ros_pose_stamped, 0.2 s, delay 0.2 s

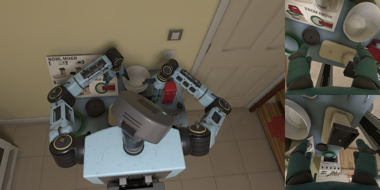R 446 -124 245, -9 39 -92, -97 -23 -1, 112, tips 19 -66 131, 19 66 131, -19 66 131, -19 -66 131. L 525 66 278, 9 3 -100, 27 -96 0, 112, tips 19 66 131, 19 -66 131, -19 -66 131, -19 66 131. Base. Camera -122 12 1244, 48 -8 -87, -9 -100 4
right_pose: {position: {x: 0.4458, y: -0.1241, z: 0.2451}, orientation: {x: -0.770, y: 0.605, z: 0.158, w: 0.129}}
right_gripper: {position: 0.1117}
right_thumb: {thumb_x: 0.0186, thumb_y: -0.0660, thumb_z: 0.1311}
right_index: {index_x: 0.0186, index_y: 0.0659, index_z: 0.1311}
right_middle: {middle_x: -0.0186, middle_y: 0.0659, middle_z: 0.1311}
right_ring: {ring_x: -0.0186, ring_y: -0.0660, ring_z: 0.1311}
left_pose: {position: {x: 0.5252, y: 0.0659, z: 0.2775}, orientation: {x: -0.990, y: -0.135, z: -0.049, w: 0.009}}
left_gripper: {position: 0.1117}
left_thumb: {thumb_x: 0.0186, thumb_y: 0.0660, thumb_z: 0.1311}
left_index: {index_x: 0.0186, index_y: -0.0661, index_z: 0.1311}
left_middle: {middle_x: -0.0186, middle_y: -0.0661, middle_z: 0.1310}
left_ring: {ring_x: -0.0186, ring_y: 0.0660, ring_z: 0.1311}
base: {forward: 0.0000, left: 0.0000, turn_left: 0.000}

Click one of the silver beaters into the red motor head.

right_pose: {position: {x: 0.4459, y: -0.1216, z: 0.2454}, orientation: {x: -0.770, y: 0.605, z: 0.157, w: 0.128}}
right_thumb: {thumb_x: 0.0186, thumb_y: -0.0658, thumb_z: 0.1312}
right_index: {index_x: 0.0186, index_y: 0.0657, index_z: 0.1312}
right_middle: {middle_x: -0.0186, middle_y: 0.0657, middle_z: 0.1312}
right_ring: {ring_x: -0.0186, ring_y: -0.0657, ring_z: 0.1312}
left_pose: {position: {x: 0.5252, y: 0.0684, z: 0.2774}, orientation: {x: -0.990, y: -0.135, z: -0.048, w: 0.007}}
left_thumb: {thumb_x: 0.0186, thumb_y: 0.0661, thumb_z: 0.1310}
left_index: {index_x: 0.0186, index_y: -0.0662, index_z: 0.1310}
left_ring: {ring_x: -0.0186, ring_y: 0.0662, ring_z: 0.1310}
base: {forward: -0.0013, left: -0.0426, turn_left: -0.039}
